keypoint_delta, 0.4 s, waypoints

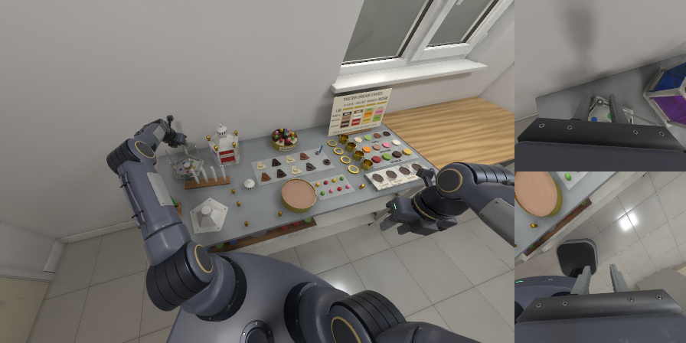R 379 473 170, 0 100 0, 97 0 -24, 35. L -422 670 722, 5 87 49, 99 1 -10, 32. Base. Head 14 52. Camera 787, 0 79 62, 100 0 0

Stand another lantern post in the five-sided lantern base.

R500500500 L500457498 B500500500
